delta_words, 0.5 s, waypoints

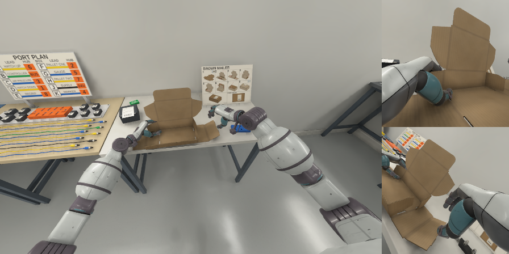R 148 519 575, -19 91 38, -54 -42 73, 59, tips 21 18 153, 30 98 155, 6 97 154. L -215 614 591, 72 57 40, 8 51 -86, 25, tips 31 -45 150, 30 -92 154, 6 -88 154. Base. Head -7 45. Camera 1482, 0 71 71, 100 0 0

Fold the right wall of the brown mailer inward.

R right 36 down 25 near 4 tipnear 11 cw 11 tipleft 16 open 1t500499500i500500500m500501500 L right 3 down 11 tipaway 0 open 16t491517504i500502500m500501500 B500500500
